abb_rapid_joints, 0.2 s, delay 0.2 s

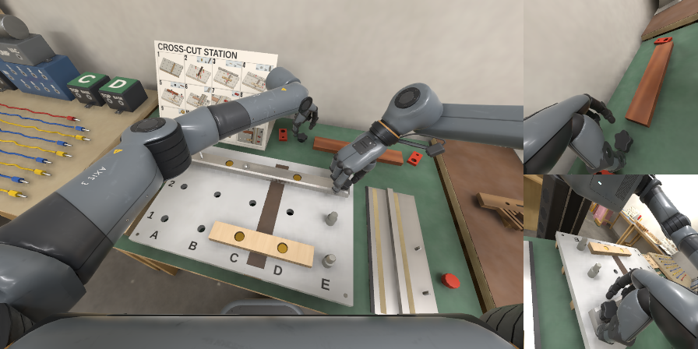R joints 90 89 -111 105 -37 63 76, 427 -219 95, -1 0 -100, -37 93 1, 28, tips 17 16 124, 26 77 125, 6 44 75, -13 40 66. L joints 78 11 -70 54 73 -48 8, 688 -146 56, 0 -1 -100, -64 77 0, 33, tips 17 -12 124, 27 -80 125, 6 -44 75, -13 -40 67. Torso joints 607. Base. Head 0 53. Camera 124 -1 533, 60 0 -80, 0 -100 0
T_ROB_R: MoveAbsJ [89.6,88.7,-111.1,105.3,-37.4,63.4,75.9], vmax, fine, tool0;
T_ROB_R: g_MoveTo 28.0;
T_ROB_R: Set_thumb [16.7,15.9,123.8];
T_ROB_R: Set_index [26.3,77.1,125.2];
T_ROB_R: Set_middle [5.6,43.8,75.0];
T_ROB_R: Set_ring [-13.1,40.2,66.4];
T_ROB_L: MoveAbsJ [77.7,11.3,-69.9,53.9,72.6,-48.1,8.1], vmax, fine, tool0;
T_ROB_L: g_MoveTo 33.1;
T_ROB_L: Set_thumb [16.9,-12.5,123.6];
T_ROB_L: Set_index [26.6,-80.2,125.1];
T_ROB_L: Set_middle [5.6,-43.9,75.0];
T_ROB_L: Set_ring [-13.1,-40.3,66.9];
Set_torso [606.6];
Set_base [0.0,0.0,0.0];
Set_head [0.1,53.0];

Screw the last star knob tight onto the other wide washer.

T_ROB_R: MoveAbsJ [89.7,88.8,-111.1,105.3,-37.3,63.5,76.0], vmax, fine, tool0;
T_ROB_R: g_MoveTo 28.3;
T_ROB_R: Set_thumb [16.4,15.5,124.0];
T_ROB_R: Set_index [25.8,77.1,125.3];
T_ROB_R: Set_middle [5.6,43.8,74.4];
T_ROB_R: Set_ring [-13.1,40.2,66.5];
T_ROB_L: MoveAbsJ [77.8,11.7,-70.9,54.5,71.9,-47.1,9.4], vmax, fine, tool0;
T_ROB_L: g_MoveTo 32.8;
T_ROB_L: Set_thumb [16.7,-12.8,124.0];
T_ROB_L: Set_index [26.4,-80.5,125.1];
T_ROB_L: Set_middle [5.6,-43.9,75.6];
T_ROB_L: Set_ring [-13.2,-40.7,66.4];
Set_head [0.2,53.0];
